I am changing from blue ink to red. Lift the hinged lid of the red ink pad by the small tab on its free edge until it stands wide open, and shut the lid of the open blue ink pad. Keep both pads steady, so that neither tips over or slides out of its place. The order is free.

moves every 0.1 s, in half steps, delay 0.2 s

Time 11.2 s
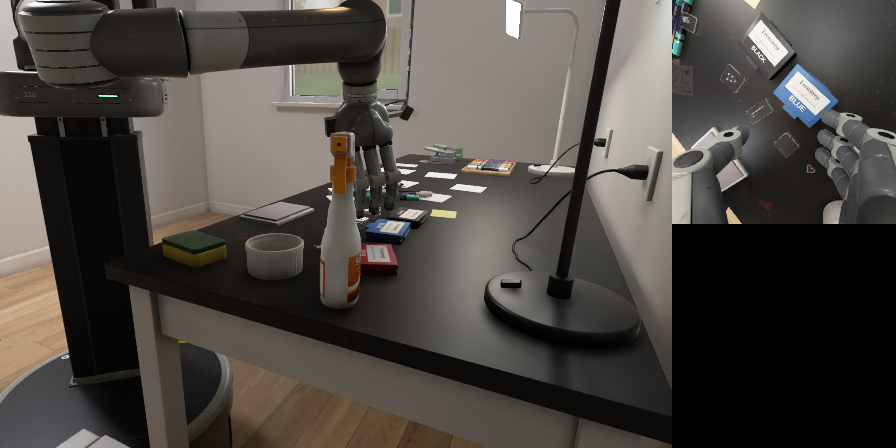C516 R514539443506597524507523403093t500441676i530557678m500557678r470558678e417482395

R507494446486582518500e511486504
R507498444485584515500e507488504
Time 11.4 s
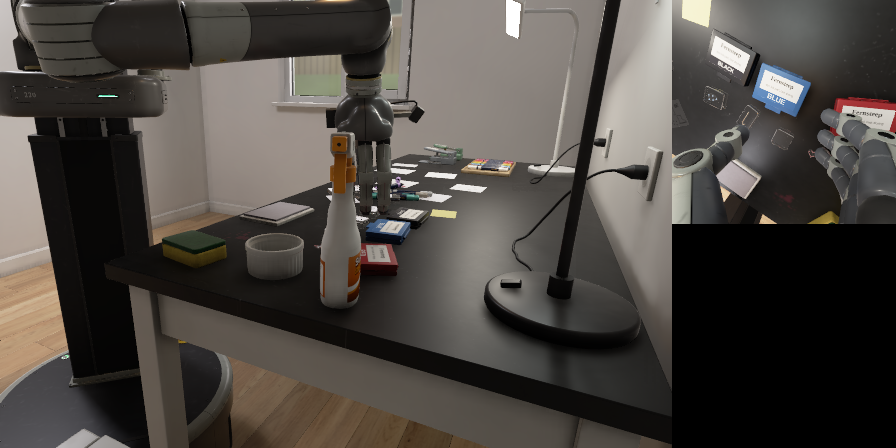C516 R515538437505598518474518405093t500441676i530557678m500557678r470558678e418480395

R507502444485586513500e509496506
R507508444485586511500
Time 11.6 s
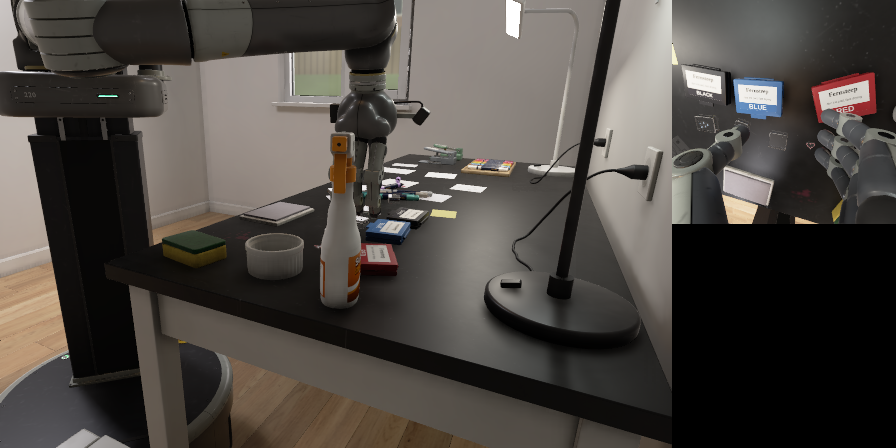C516 R516538432504599512451513414093t500441676i530557678m500557678r470558678e418479395

R507514448484586507500
R506520450483586505500e507508507
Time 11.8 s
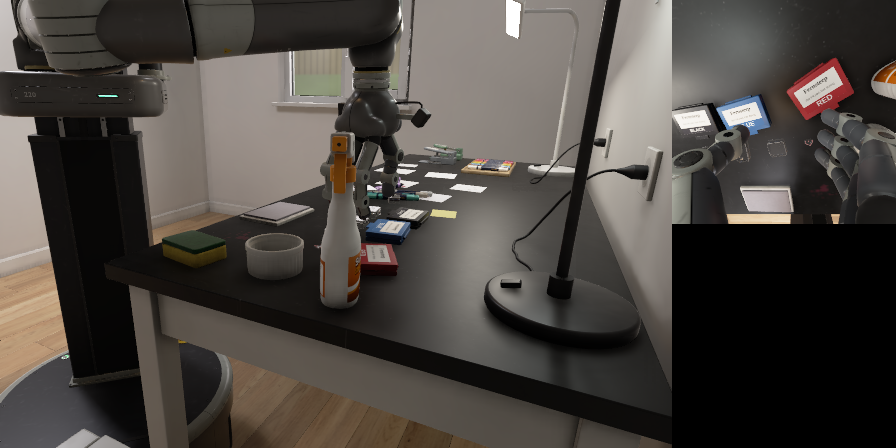C516 R516539425503600506424506435093t500441676i530557678m500557678r470558678e419479396

R505526454483582503500e510520512
R504528468486568499500
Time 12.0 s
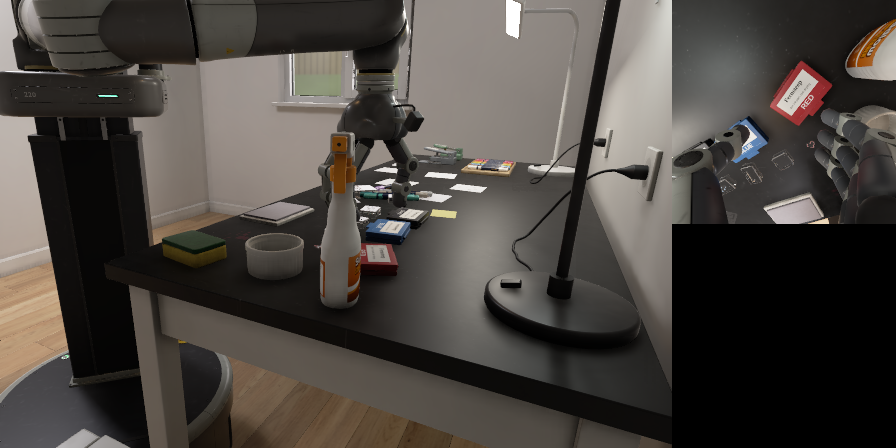C516 R517541418501600498404500471093t500441676i530557678m500557678r470558678e420480397

R502526480488550498500
R500514490492526498500
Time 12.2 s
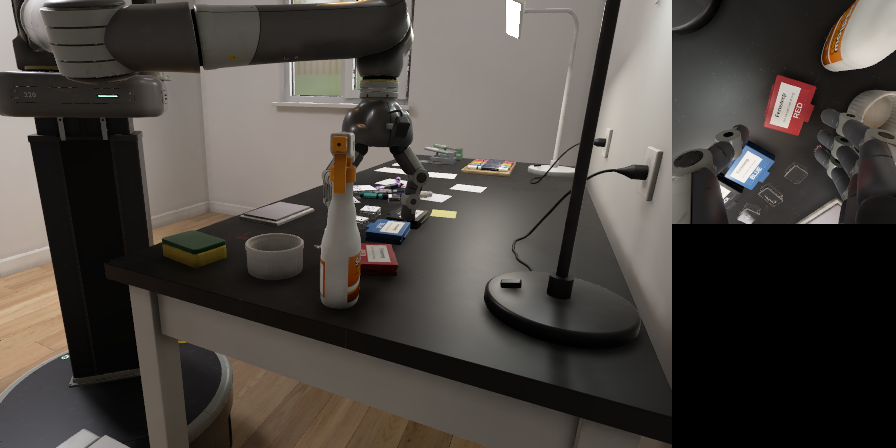C516 R518545415500600493400500495093t500441676i530557678m500557678r470558678e421482398

R500504498498508500500
hold
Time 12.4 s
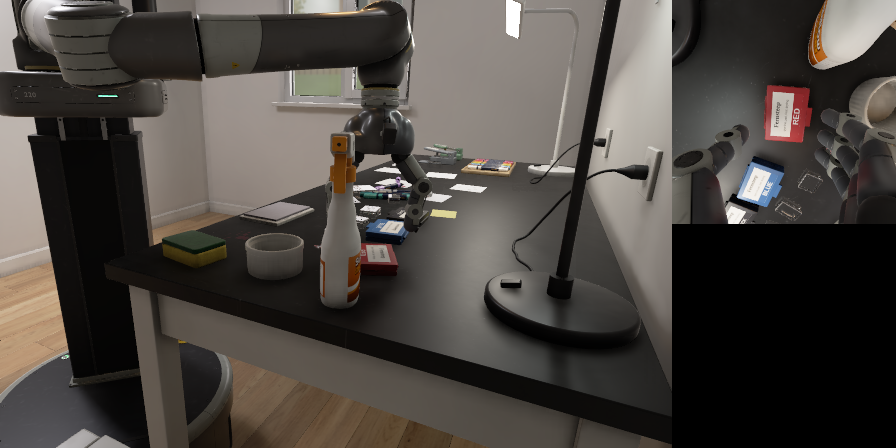C516 R518546414500600491400500503093t500441676i530557678m500557678r470558679e421483399

hold
R494526501
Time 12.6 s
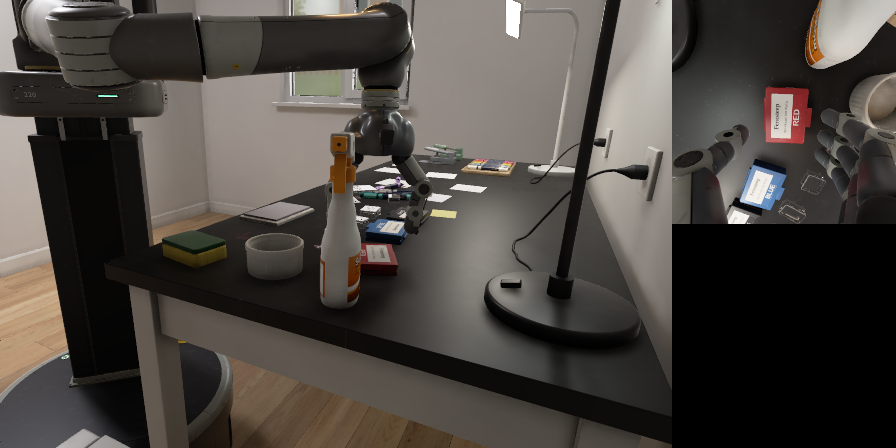C516 R518546414500600491400500503093t500441676i530557678m500557678r470558678e421483399

R490548500502498500500
R494550499508500500500
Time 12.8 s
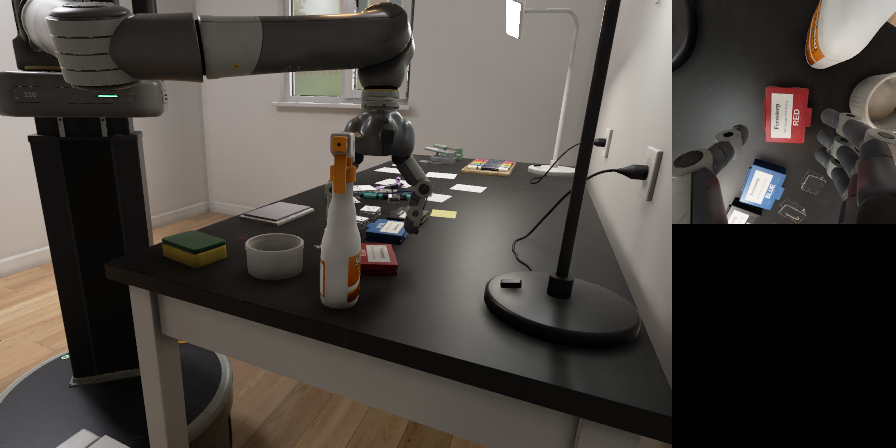C516 R517548414500600491400500503093t500441676i530557678m500557678r470558678e421485399

R498538498510500500500e493536507
R498528498510500500500e493528505
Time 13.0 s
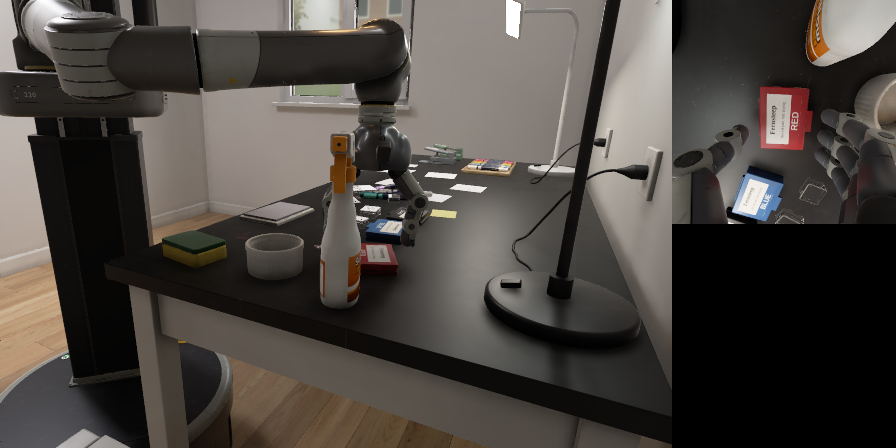C516 R517554414500600494400500502093t500441676i530557678m500557678r470558678e420488399

R500518498508500500500e493518503
R500508498e496508501
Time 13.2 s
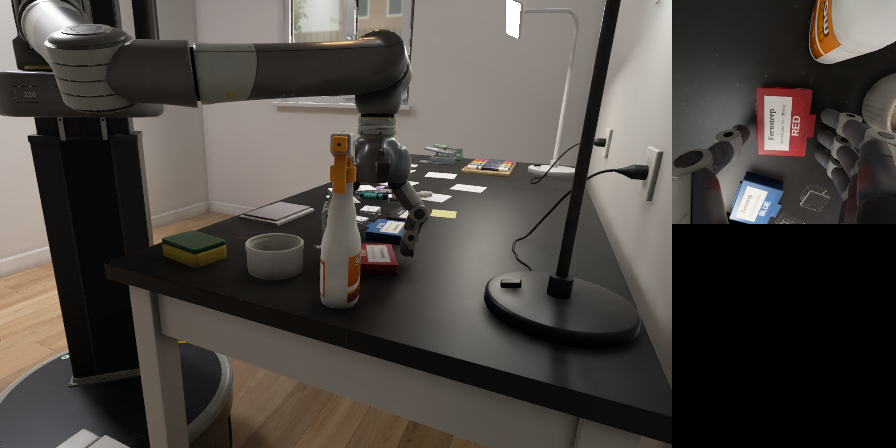C516 R516557414500600498400500502093t500441676i530557678m500557678r470558678e419492400

hold
hold
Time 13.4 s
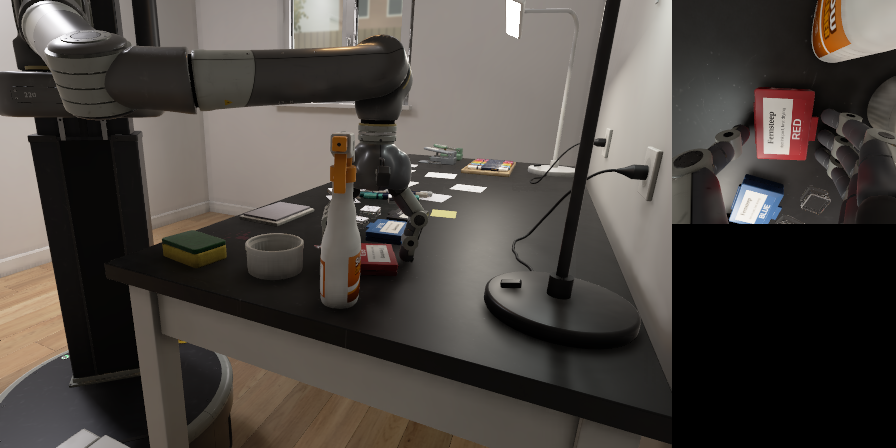C516 R516558414500600500400500502093t500441676i530557678m500557678r470557678e419492400

Rt500504500i500496500m500496500r500496500
Rt500512500i500488500m500488500r500489500
Ri500488500m500488500r500488500
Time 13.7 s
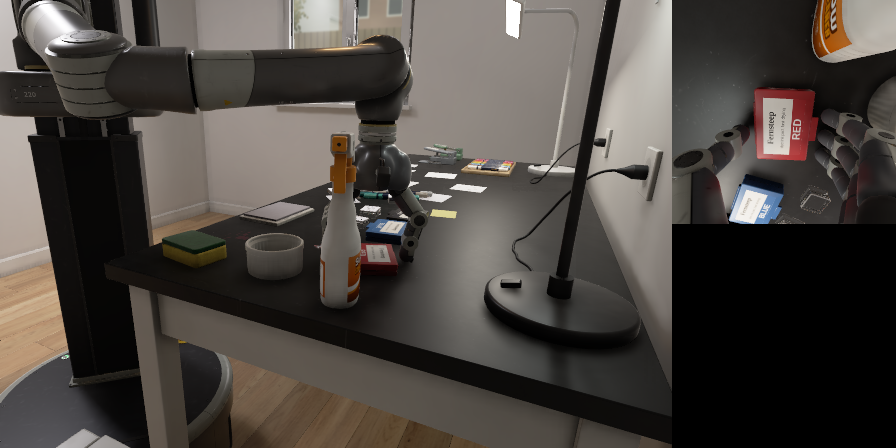C516 R516558414500600500400500502093t500441676i530557678m500557678r470557678e419492400

Rt500511500i500488500m500488500r500488500
R500502500t500501500i500488500m500488500r500488500
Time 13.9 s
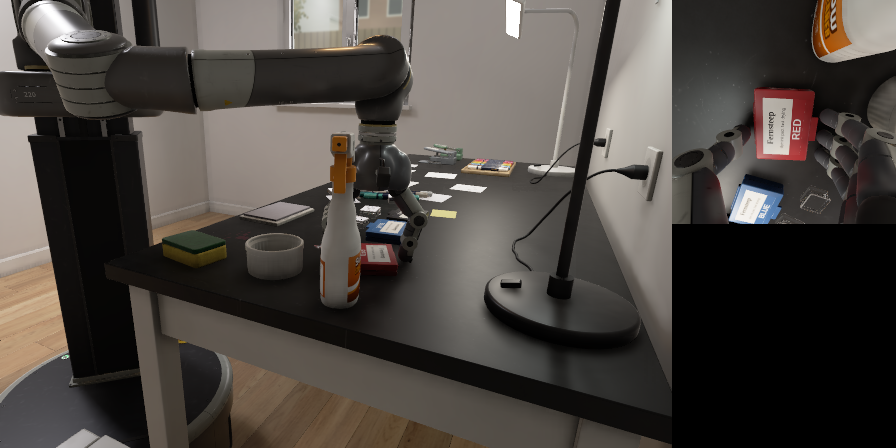C516 R516558414499600500400499502077t500449676i530548678m500548678r470552678e419492400

Rt500498500i500501500m500501500r500488500
Rr500488500
